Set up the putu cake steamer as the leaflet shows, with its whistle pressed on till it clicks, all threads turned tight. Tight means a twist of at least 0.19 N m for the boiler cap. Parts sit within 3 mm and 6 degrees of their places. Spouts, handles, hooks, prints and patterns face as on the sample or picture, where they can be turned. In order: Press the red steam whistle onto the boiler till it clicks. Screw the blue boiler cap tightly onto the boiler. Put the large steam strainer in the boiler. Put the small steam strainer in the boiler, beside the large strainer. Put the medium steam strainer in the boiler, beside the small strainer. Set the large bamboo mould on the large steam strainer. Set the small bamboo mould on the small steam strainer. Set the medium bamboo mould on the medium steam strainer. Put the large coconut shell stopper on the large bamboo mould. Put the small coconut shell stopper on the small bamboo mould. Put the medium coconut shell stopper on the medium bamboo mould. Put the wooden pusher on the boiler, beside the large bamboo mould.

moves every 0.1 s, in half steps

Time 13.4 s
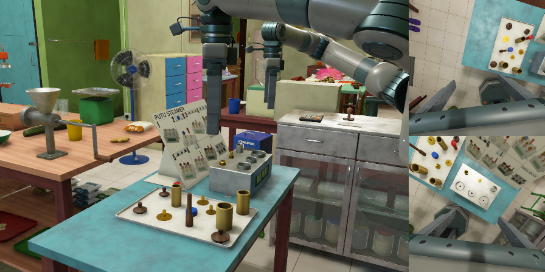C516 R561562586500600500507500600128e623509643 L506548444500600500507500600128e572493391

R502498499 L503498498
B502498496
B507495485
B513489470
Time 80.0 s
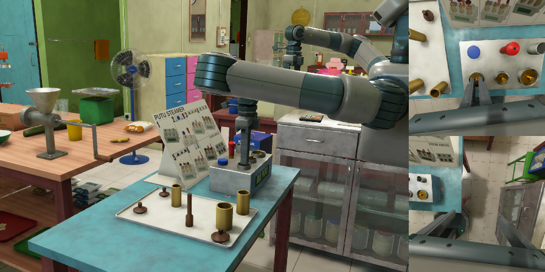C516 R599562663500600500553500585128e680509684 L538610560500600500536500593010e508523483

L503500498500500500540
L503500498500500500540
L502500499500500500540
L500498497
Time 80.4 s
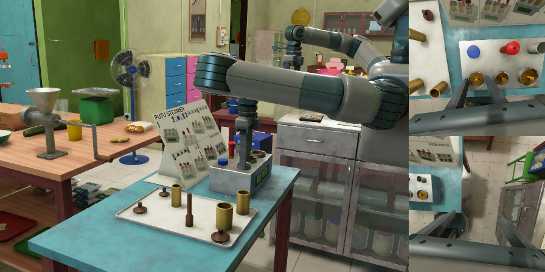C516 R599562663500600500553500585128e680509684 L538611560500600500536500593050e508523483

hold
hold
L500494497
L499476496
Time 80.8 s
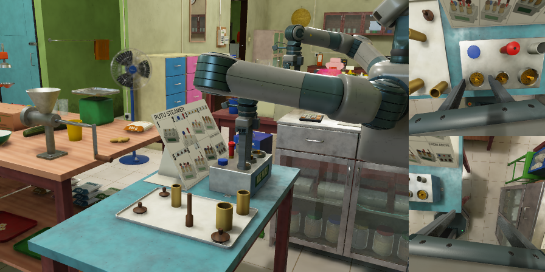C516 R599562663500600500553500585128e680509684 L538610560500600500536500593068e508523483

L497456487e505472484
L487448454500496500500e505470445
L474454418e508476410
L467474389500494500500e510494376
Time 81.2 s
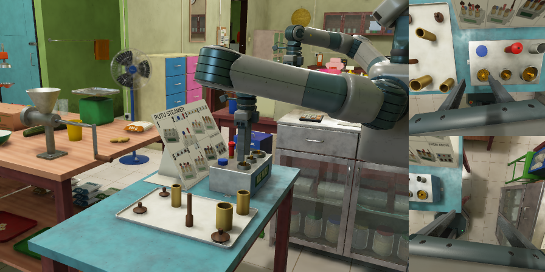C516 R599562663500600500553500585128e680509684 L535603552500600500534500594068e509519476

L461492376500492500500e514510362
L460510371500492500500e520522360
L460518371500492500500
L462524373498492501500
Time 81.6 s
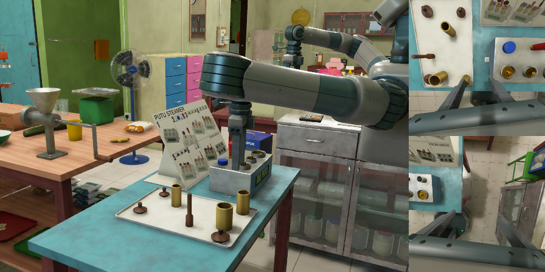C516 R599562663500600500553500585128e680509684 L529604532500600501530499595068e512521452

L463526371497492500500
L462528373497492500500
L462528373500490500500e558538373
L462530373500492500500e567534374
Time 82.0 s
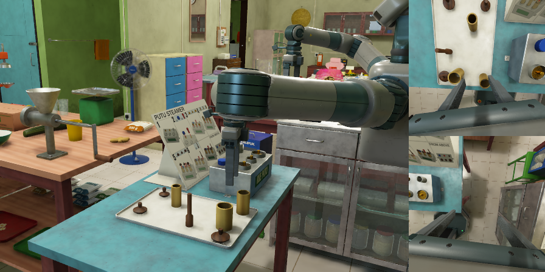C516 R599562663500600500553500585128e680509684 L522609511500600500525500597068e520528429

L462532377498492501500
L470538399498494501500
L478540426
L488530456
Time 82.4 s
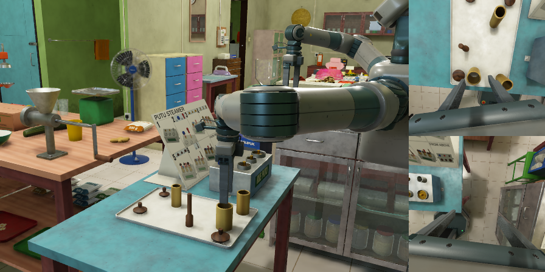C516 R599562663500600500553500585128e680509684 L518614496500600500522500597068e530534413

hold
L499504493
hold
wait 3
L502498503
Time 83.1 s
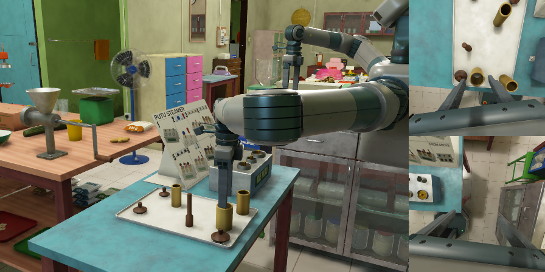C516 R599562663500600500553500585128e680509684 L517617493500600500522500597068e532535411

hold
hold
hold
hold
L502518499
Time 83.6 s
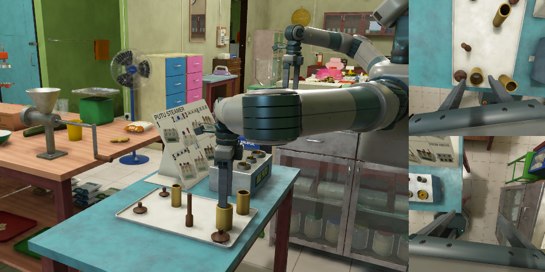C516 R599562663500600500553500585128e680509684 L517617494500600500522500597068e531535411

L502536496
L502548496
L502548499
L502534499
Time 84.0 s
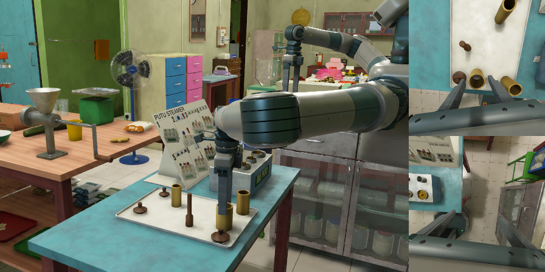C516 R599562663500600500553500585128e680509684 L517623493500600500522500597068e531537412

hold
hold
hold
hold
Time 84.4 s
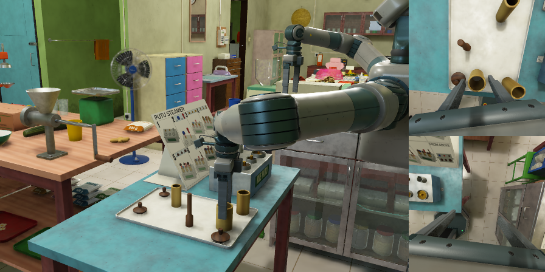C516 R599562663500600500553500585128e680509684 L517626493500600500522500597068e531538412

L502498499500500500475
hold
hold
hold
L503488500
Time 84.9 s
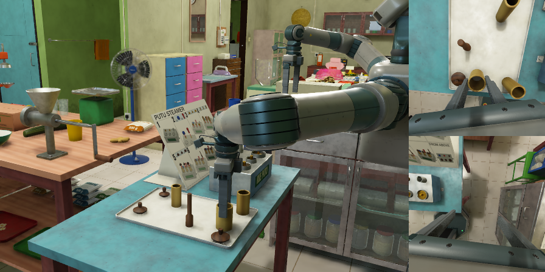C516 R599562663500600500553500585128e680509684 L517626493500600500522500597049e531538412

L503470500
L505442509
L510414523e491466515
L520396548
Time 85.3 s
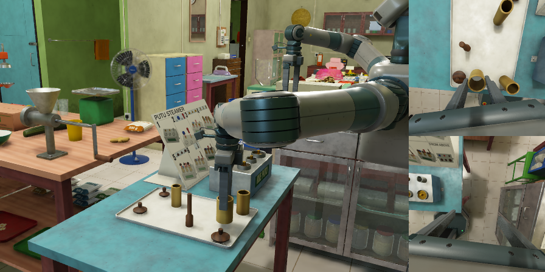C516 R599562663500600500553500585128e680509684 L517618495500600500522500598049e531536412

L529394573
L538404594
L546418611
L549432621e440436625
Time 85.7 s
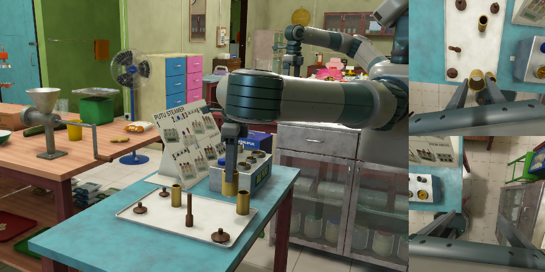C516 R599562663500600500553500585128e680509684 L522602509500600499522501598049e523526424

L553444626e445436637
L554452631e451440645
L556458634e458448652
L556464637e467454653
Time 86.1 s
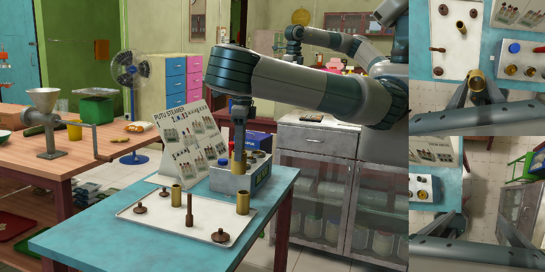C516 R599562663500600500553500585128e680509684 L530594530500600499522501598049e514516448

L556468634e478460657
L555468635e488460654
L556468634e498464654
L555470635e507468652
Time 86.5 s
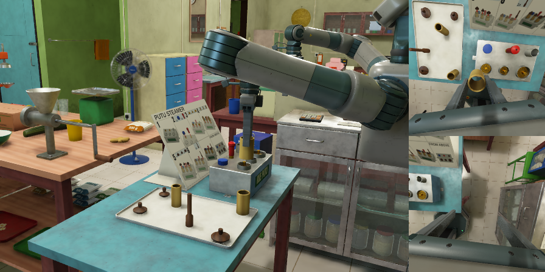C516 R599562663500600500553500585128e680509684 L539589553500600499522501597049e512509474

L556472637e514474651
L556478637e521482651
L556486637e529488647
L555500632
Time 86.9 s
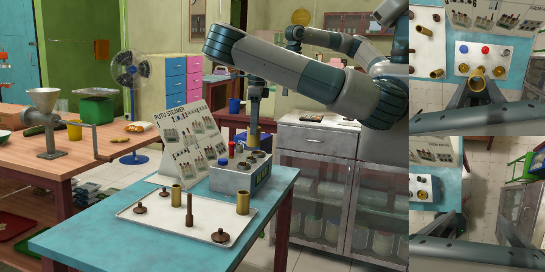C516 R599562663500600500553500585128e680509684 L548585576500600499522501598049e515505499

L553518626
L543538604
L530550571
L517548538
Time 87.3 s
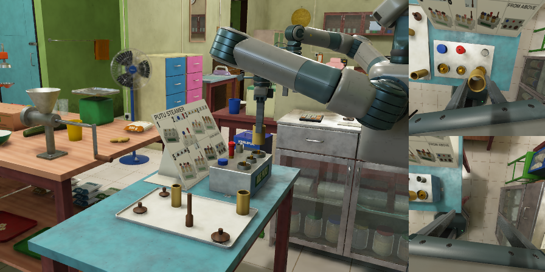C516 R599562663500600500553500585128e680509684 L555590594500600499522501597049e519508519

L505530513
hold
hold
L502500499
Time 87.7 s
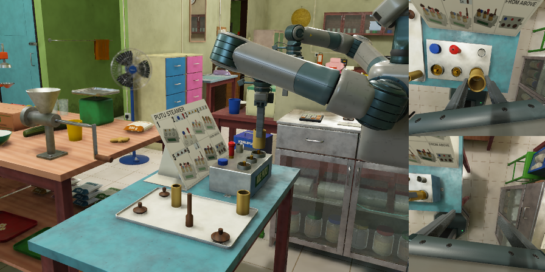C516 R599562663500600500553500585128e680509684 L556594596500600500522500597049e520510521

hold
hold
hold
L501498494
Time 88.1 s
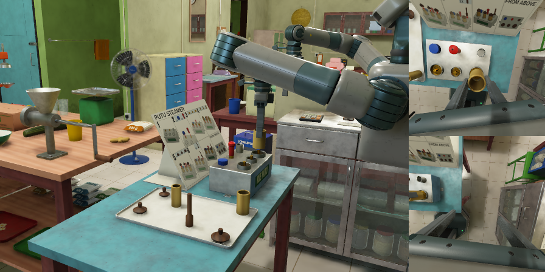C516 R599562663500600500553500585128e680509684 L556594596500600500522500597049e520510521

hold
hold
L499498496
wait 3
L502504496
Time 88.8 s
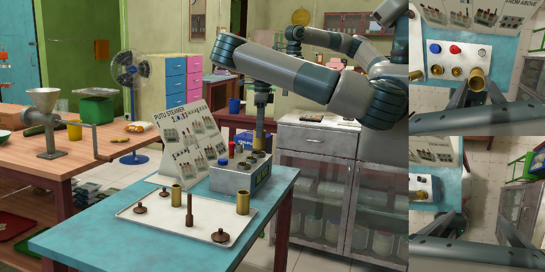C516 R599562663500600500553500585128e680509684 L556594596500600500522500597049e519510521

L502510496
L502516496
L500520497
L500524497e498510504
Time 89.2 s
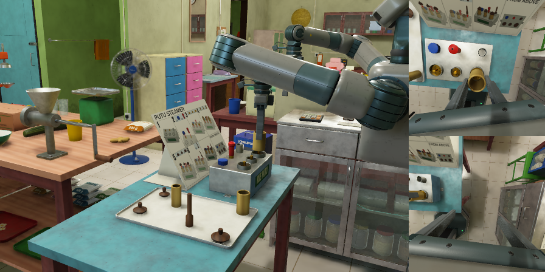C516 R599562663500600500553500585128e680509684 L556596596500600500522500597049e519512521

L500526497
L500526497
L502524499
hold
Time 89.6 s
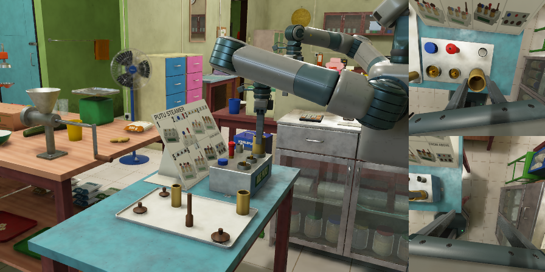C516 R599562663500600500553500585128e680509684 L556601596500600500522500597049e519514522

hold
hold
hold
L500500497500500500515
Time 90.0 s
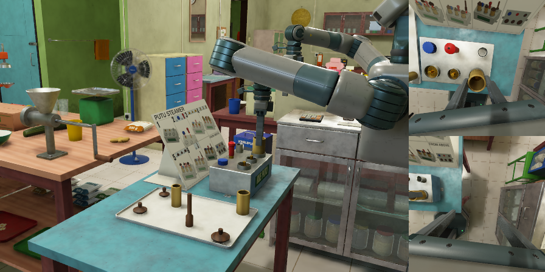C516 R599562663500600500553500585128e680509684 L556602596500600500522500597049e519514522

hold
hold
L500498497
L502494496
L502472496
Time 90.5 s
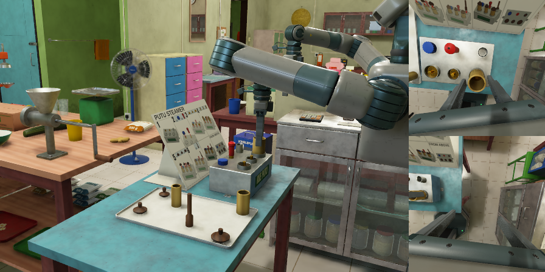C516 R599562663500600500553500585128e680509684 L556602596500600499522501597064e519514522

L498446494
L480424480
L456416460
L430436436
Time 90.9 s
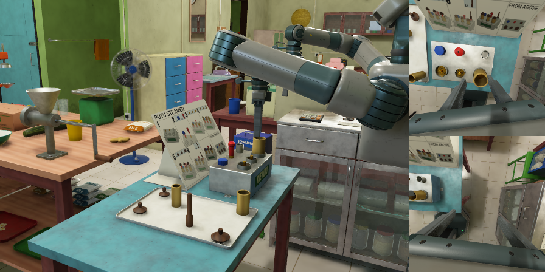C516 R599562663500600500553500585128e680509684 L552590593500600500522500598064e518509518

L410466418e469490395
L400496408
L395516404
L396528406
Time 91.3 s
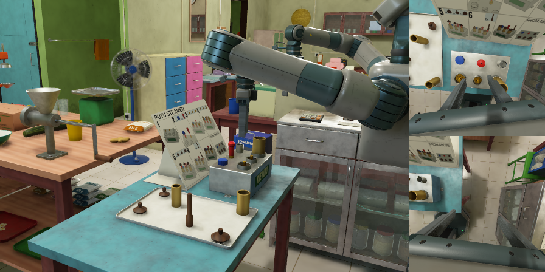C516 R599562663500600500553500585128e680509684 L538589580500600500522500597064e513509499

L396534406
L396538406e482536395
L396542406e487534399
L396542406
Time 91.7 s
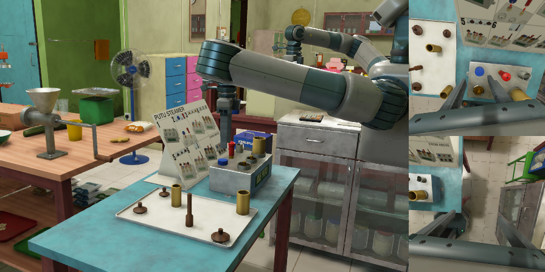C516 R599562663500600500553500585128e680509684 L518596563501600500522500597064e510515481

L396542406
L397542408
L397544408
L397544408e505532425
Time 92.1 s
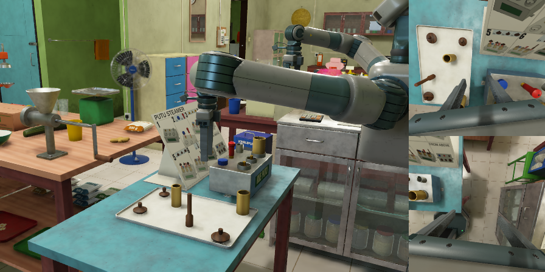C516 R599562663500600500553500585128e680509684 L501603548501600500522500597064e509522466

L397544408
L397544408
L401546412
L418548427
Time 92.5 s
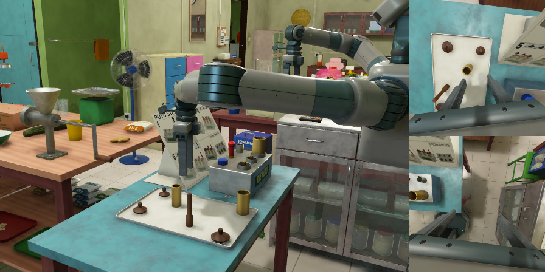C516 R599562663500600500553500585128e680509684 L484611534501600500522500597064e510527455

L441548444
L467534467
L485518484
hold
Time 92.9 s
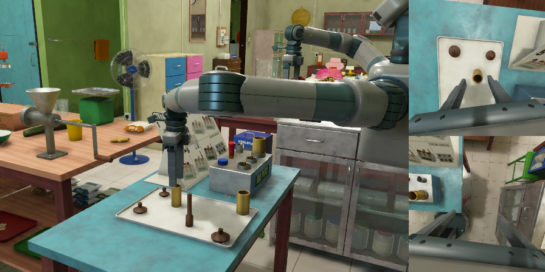C516 R599562663500600500553500585128e680509684 L478617528501600500522500597064e511531451

hold
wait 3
L503498500
L504498502
hold
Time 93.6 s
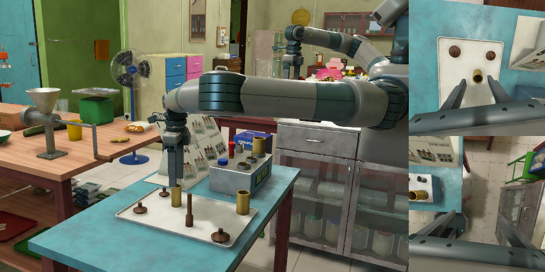C516 R599562663500600500553500585128e680509684 L478617528500600499522500597064e511531451

hold
hold
hold
L501518502
L501536502e495510514
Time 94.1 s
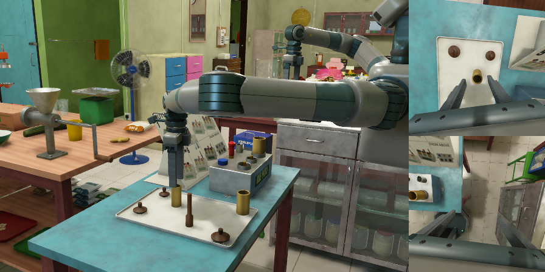C516 R599562663500600500553500585128e680509684 L479618529500600500522500597064e511532452

L501548502e496518511
L501548502e496522511
L500532500e496518511
L502516499
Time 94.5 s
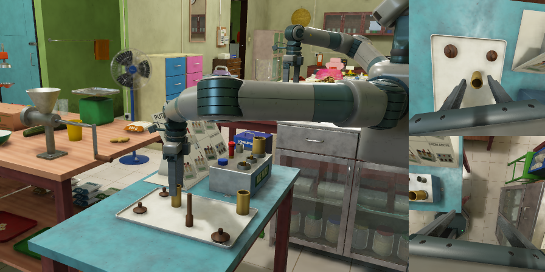C516 R599562663500600500553500585128e680509684 L478625529500600499522501597064e510534453

L502504499
hold
hold
L502498499500500500464
hold
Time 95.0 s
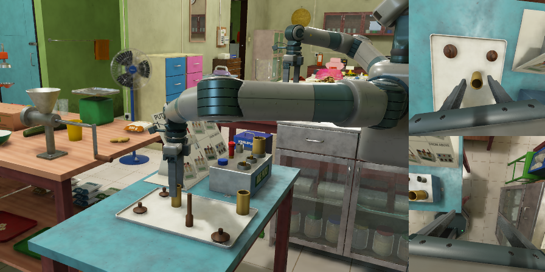C516 R599562663500600500553500585128e680509684 L479626529500600499522500597062e510535453

hold
hold
L502494499
L503480500501498502500
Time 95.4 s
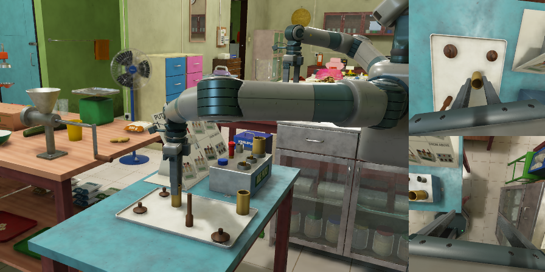C516 R599562663500600500553500585128e680509684 L479625529500600499522501597033e510535453

L505458504
L520432512500496500500
L540412525500494500500
L562404540500492500500
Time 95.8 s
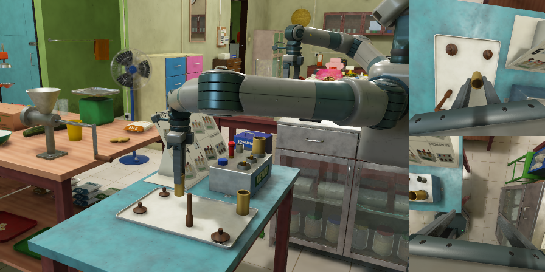C516 R599562663500600500553500585128e680509684 L482615531500600500520500598033e510531453

L580408554500490500500e499450531
L593416564499490498500e498450542
L603426570499488498500e497448555
L608434573500488497500
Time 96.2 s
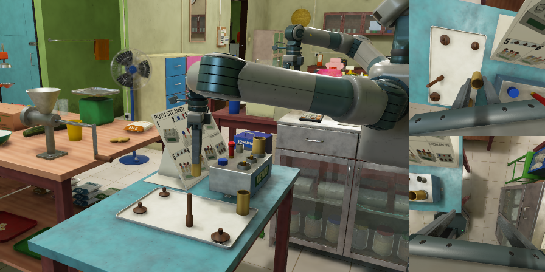C516 R599562663500600500553500585128e680509684 L497601542499600500513501599033e510522458

L611440574502486499500
L612446575502486499500
L612450575500488500500
L613452577499488498500e503456589
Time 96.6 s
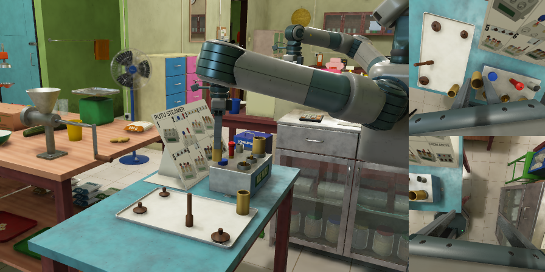C516 R599562663500600500553500585128e680509684 L513593553499600500507500600033e510515469

L614456578499488498500e508454595
L616462580502488499500e512456600
L617472579502488499500e516464605
L615490575502488499500e516478609
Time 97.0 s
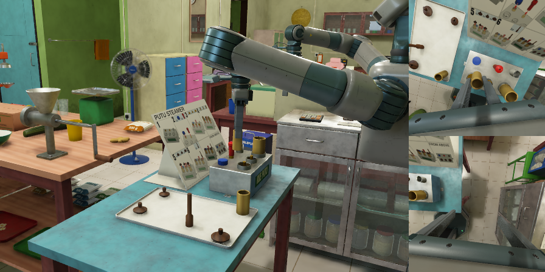C516 R599562663500600500553500585128e680509684 L531587567500600499500501600033e512508485

L605512570502490499500e517490606
L579534553502492499500
L551544533
L525536513
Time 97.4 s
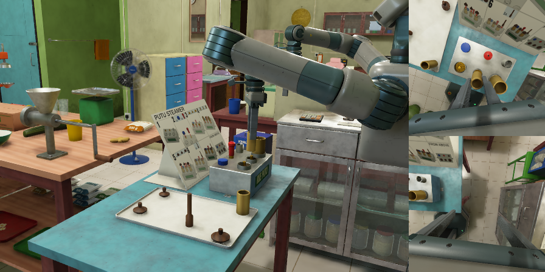C516 R599562663500600500553500585128e680509684 L546592577500600500495500600033e514507500

hold
hold
hold
hold
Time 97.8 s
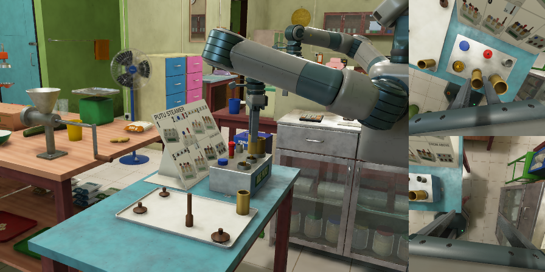C516 R599562663500600500553500585128e680509684 L547594578500600500494500600033e514508501

hold
hold
hold
L499498496
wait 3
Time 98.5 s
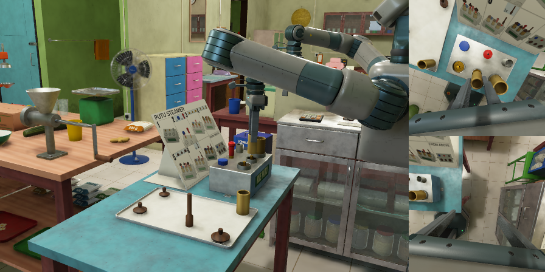C516 R599562663500600500553500585128e680509684 L547594578500600500494500600033e514508501

L500506497
L500514497
L500520497
L500522497
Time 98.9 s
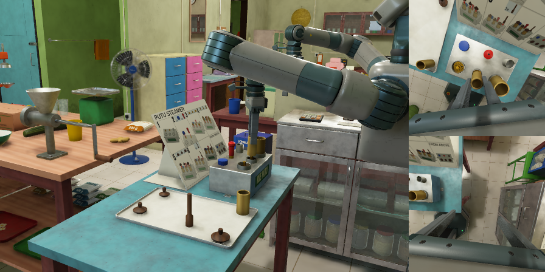C516 R599562663500600500553500585128e680509684 L546596578500600500494500600033e513510501

L500524497
L500526497
L500526497
L500524497
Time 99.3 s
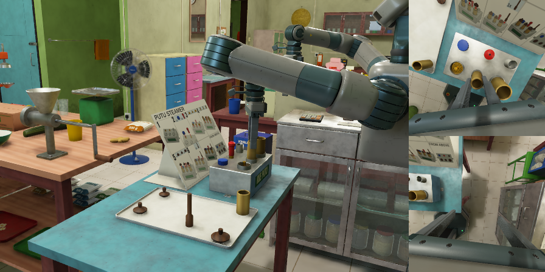C516 R599562663500600500553500585128e680509684 L546601578500600500494500600033e513512502

hold
hold
hold
hold
L500500497500500500527
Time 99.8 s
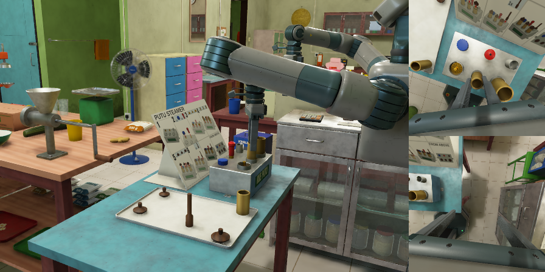C516 R599562663500600500553500585128e680509684 L546602578500600500494500600033e512514502

hold
hold
hold
L502486499
L502462499
